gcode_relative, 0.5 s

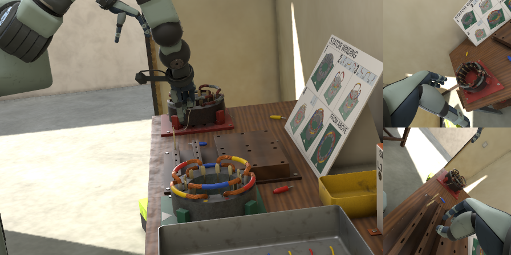R 409 -187 151, -2 -1 -100, 49 87 -2, 8, tips 13 25 104, 13 54 105, 5 36 62, -8 34 55. L 424 234 298, 1 0 -100, -100 0 -1, 81, tips 13 10 103, 18 -89 104, 3 -89 105, -11 -90 102. Base. Camera -48 -1507 574, 32 89 -31, 92 -37 -10

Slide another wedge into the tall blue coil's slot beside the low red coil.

T1 G91 G1 X1.3 Y77.2 Z-49.0 A0.4 B0.1 C9.6 S7.9
T2 G91 G1 X0.1 Y1.2 Z-0.3
